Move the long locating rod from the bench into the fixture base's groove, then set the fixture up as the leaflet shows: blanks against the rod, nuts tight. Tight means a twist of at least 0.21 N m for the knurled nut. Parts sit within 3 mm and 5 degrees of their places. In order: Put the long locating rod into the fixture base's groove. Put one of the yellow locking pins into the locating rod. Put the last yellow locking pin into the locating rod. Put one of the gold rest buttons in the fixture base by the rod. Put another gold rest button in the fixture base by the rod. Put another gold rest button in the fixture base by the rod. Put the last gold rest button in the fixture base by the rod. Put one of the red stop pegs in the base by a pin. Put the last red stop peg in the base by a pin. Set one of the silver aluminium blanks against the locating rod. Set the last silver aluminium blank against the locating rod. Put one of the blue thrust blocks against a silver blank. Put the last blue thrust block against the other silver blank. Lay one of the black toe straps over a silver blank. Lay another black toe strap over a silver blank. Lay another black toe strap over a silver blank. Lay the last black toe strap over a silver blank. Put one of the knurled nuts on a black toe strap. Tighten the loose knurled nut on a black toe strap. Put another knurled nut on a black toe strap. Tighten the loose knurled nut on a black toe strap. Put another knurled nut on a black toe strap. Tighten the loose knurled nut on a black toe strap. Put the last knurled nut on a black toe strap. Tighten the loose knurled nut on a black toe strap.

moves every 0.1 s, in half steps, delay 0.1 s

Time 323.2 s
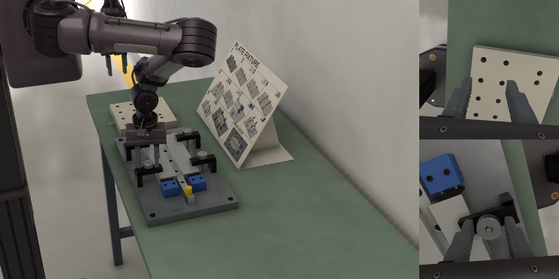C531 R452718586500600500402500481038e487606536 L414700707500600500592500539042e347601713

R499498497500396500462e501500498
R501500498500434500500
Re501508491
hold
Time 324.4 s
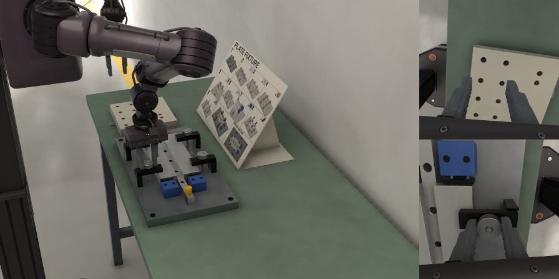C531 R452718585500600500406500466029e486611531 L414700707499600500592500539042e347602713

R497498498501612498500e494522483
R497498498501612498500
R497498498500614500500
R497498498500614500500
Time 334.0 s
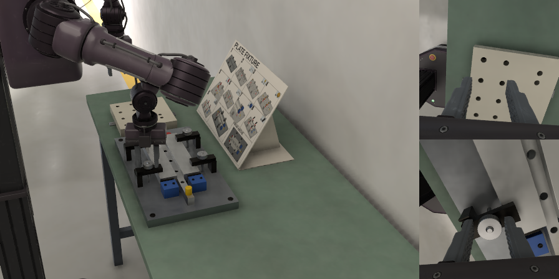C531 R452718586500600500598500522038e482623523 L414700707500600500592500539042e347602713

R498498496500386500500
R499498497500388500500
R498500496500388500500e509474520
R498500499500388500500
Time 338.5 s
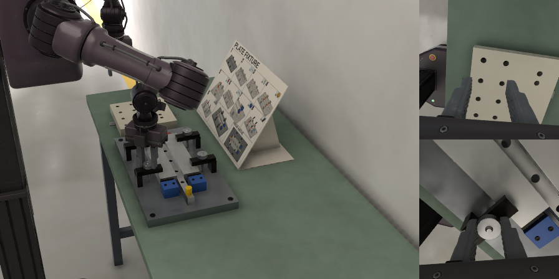C531 R452718585500600500590500456027e481626522 L414700707499600500592500539042e347602713

R497498498500546500500
hold
R497500501502504501500
hold
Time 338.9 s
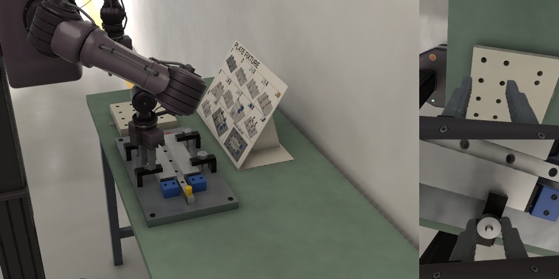C531 R452718585500600499565499424028e479628521 L414700707500600500592500539042e347601713

hold
R498500499500530500500
R498500499500554500500
R497500498502542501500
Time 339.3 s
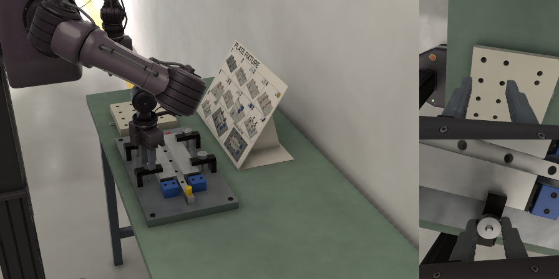C531 R452718585500600499553499415029e479629520 L414700707499600500592500539042e347601713

hold
hold
R498498499500500500510
R498498499500500500509
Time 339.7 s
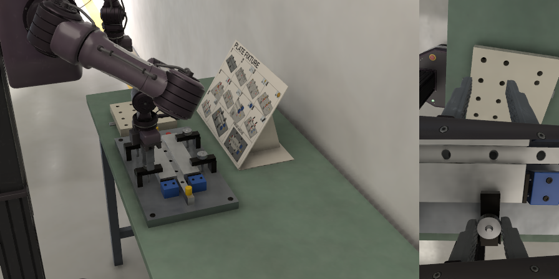C531 R452718585500600500542500409029e478630520 L414700707500600500592500539042e347601713

hold
hold
R497500498500492500500
R499500497500456500500e508488507
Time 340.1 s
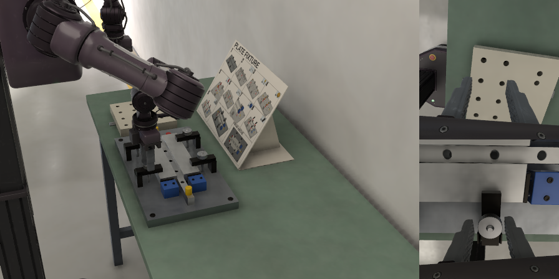C531 R452718586500600500543500410038e479630520 L414700707500600500592500539042e347601713

R499500497501418498500
R499498497501400498500
R499498497500404500462
R499500497500442500500
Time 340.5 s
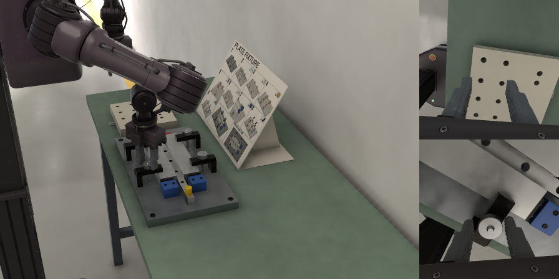C531 R452718585500600500591500458029e480626521 L414700707500600500592500539042e347601713

R497500498500480500500
Re504494505
R497500498500504500500
R497500498500528500500
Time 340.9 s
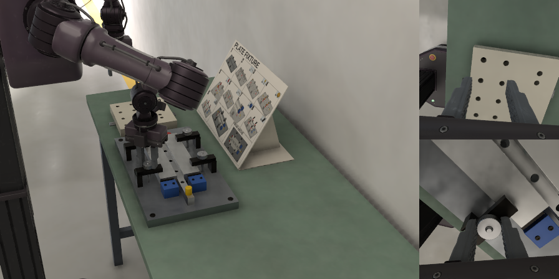C531 R452718585500600500593500465029e481625522 L414700707499600500592500539042e347602713

R497500498502550501500
R495500497502538501500
R495500497500516500500
hold
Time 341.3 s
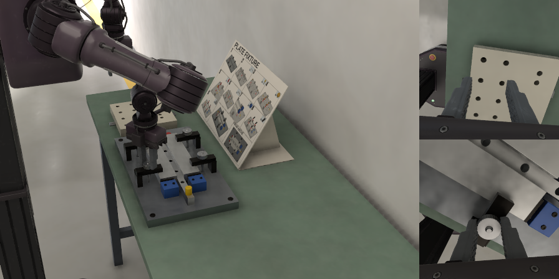C531 R452718585501600500582500443027e480627521 L414700707500600500592500539042e347602713

hold
R497500498499528502500
R497500498499552502500
R497500498502544501500
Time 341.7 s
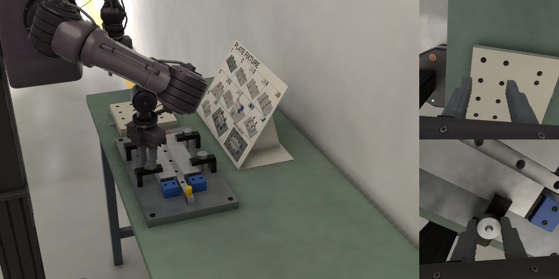C531 R452718585500600499571499429028e480628521 L414700707500600500592500539042e347602713

hold
hold
R498498499500504500514
hold
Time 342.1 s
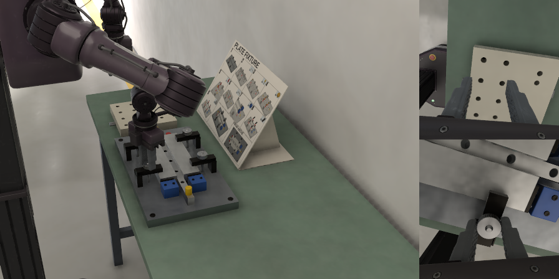C531 R452718585500600500566500425028e479628520 L414700707500600500592500539042e347602713

hold
R498500499
R499498497e504492505
R499486497e511478509
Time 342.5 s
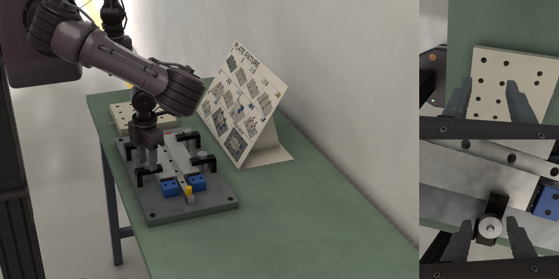C531 R452718586500600500565500424042e479629520 L414700707500600500592500539042e347602713

R501470498500500500540e519462511
R505444496500490500540e526434515
R509420496500480500540e529404517
R515410495500470500539e524382514
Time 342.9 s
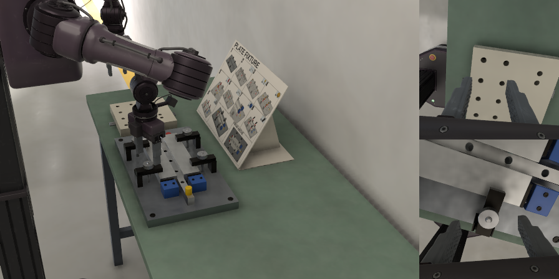C531 R453707585500600500570500429085e485614523 L414700707499600500592500539042e347602713

R519406492500460500500e513378505
R520404493500456500500e501390491
R520404493500456500500e489400487
R521404492499458502500e482408480
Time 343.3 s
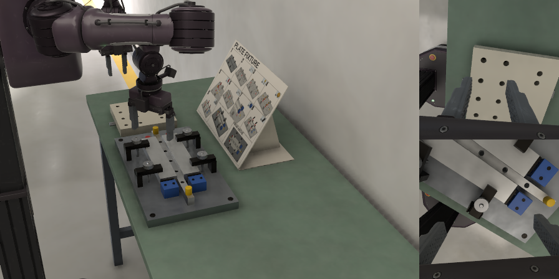C531 R458686584500600500589500454110e485589522 L414700707499600500592500539042e347602713

R521406492499458502500e473410479
R520410493500460500500e470422475
R517416494500462500500e468436479
R515436495500472500500e471444483
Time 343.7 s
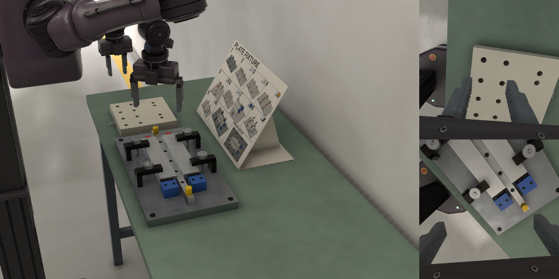C531 R462666583500600500599500483110e479571516 L414700707500600500592500539042e347602713

R509460496500484500500e481464493
R504482498500492500500
hold
hold
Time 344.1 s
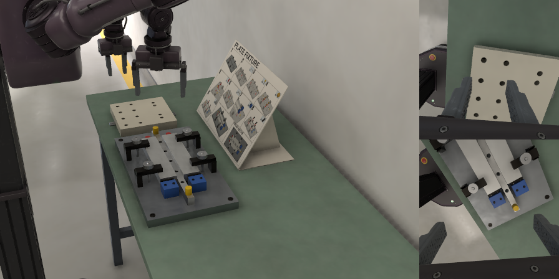C531 R463661583500600500600500492110e476567514 L414700707500600500592500539042e347601713

hold
hold
hold
R497500493
hold
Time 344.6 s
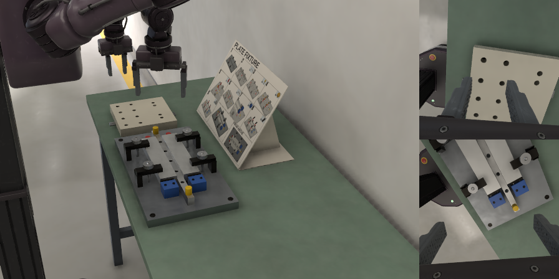C531 R464661583500600500600500491110e476567514 L414700707500600500592500539042e347601713

hold
hold
hold
hold
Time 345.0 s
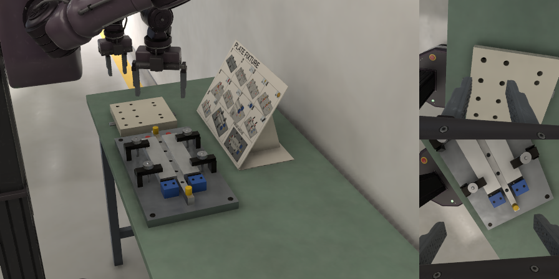C531 R463661583500600500600500491110e476567514 L414700707500600500592500539042e347601713

hold
hold
hold
hold
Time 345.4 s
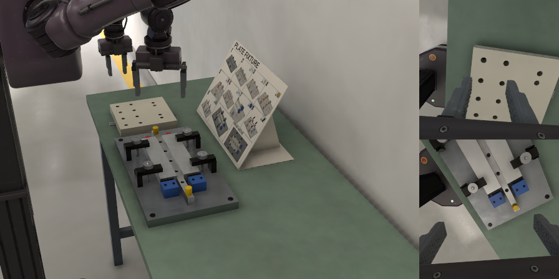C531 R463661583500600500600500491110e476567514 L414700707500600500592500539042e347601713

hold
hold
hold
hold
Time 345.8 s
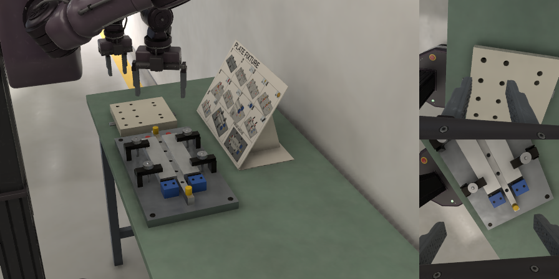C531 R463661583500600500600500491110e476567514 L414700707500600500592500539042e347601713

done
